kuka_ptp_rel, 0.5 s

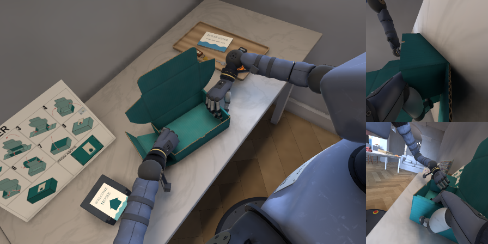R joints 44 27 -49 64 111 -89 -69, 471 -100 37, -43 31 -84, -3 93 36, 5, tips 20 35 124, 21 56 125, 4 55 124, -13 53 121, -29 59 109. L joints 24 48 -52 108 42 -22 -62, 541 133 39, 83 -4 -56, 5 100 0, 0, tips 19 -36 108, 20 -49 107, 6 -46 62, -10 -43 56, -22 -42 51. Torso joints 685. Base. Camera 88 238 811, 50 -22 -84, -58 -81 -13

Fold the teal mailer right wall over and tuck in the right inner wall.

R: PTP_REL {A1 0.83, A2 0.82, A3 0.46, A4 3.03, A5 0.44, A6 0.02, A7 3.09}
R: GRIP(0.4)
R: SET_thumb({thumb_x -0.9, thumb_y -2.7, thumb_z 1.6})
R: SET_index({index_x 0.3, index_y 2.5, index_z 1.2})
L: PTP_REL {A1 -0.36, A2 0.18, A3 0.21, A4 0.27, A5 -0.21, A6 0.16, A7 0.07}
